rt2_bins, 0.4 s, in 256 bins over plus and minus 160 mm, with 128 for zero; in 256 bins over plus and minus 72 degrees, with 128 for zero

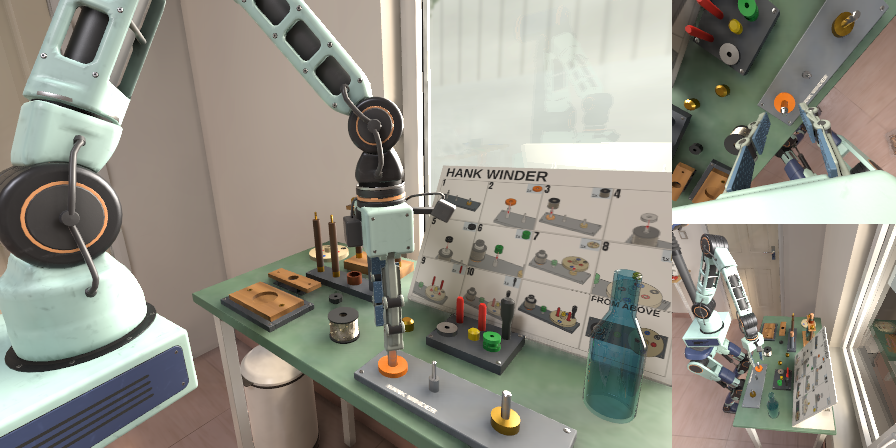R 331 -226 869, 1 0 -100, -70 -71 -1, 53. Base. Camera -71 -485 1157, 73 62 -27, 63 -77 -8

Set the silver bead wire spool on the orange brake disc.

0 128 182 135 128 128 132 127 128 128 128
